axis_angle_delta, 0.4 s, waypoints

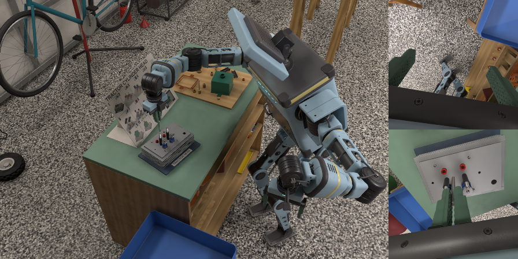R 625 -141 216, -1 0 -100, -88 -47 1, 5. L 374 512 257, 0 0 -100, 70 -72 0, 110. Base. Camera 897 1117 1399, -24 -67 -70, -93 37 -4

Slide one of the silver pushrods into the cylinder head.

right position: 2.0 0.7 -3.8; rotation: 0.08 -0.97 0.22 0.6; gripper: 0.0
left position: 0.0 0.0 0.0; rotation: -0.96 -0.25 -0.14 0.1
base: 0.0 0.0 0.0
